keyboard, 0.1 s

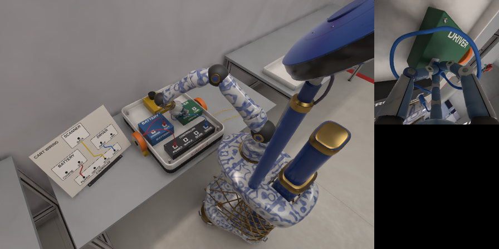R -16 938 890, 45 80 40, 62 -60 50, 7, tips 0 -4 143, 14 6 146, -14 6 146. Base. Camera 1824, 1 76 64, 100 -1 0

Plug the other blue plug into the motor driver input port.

> z11 thumb 0 1 1 index -2 -1 1 middle 2 -1 1
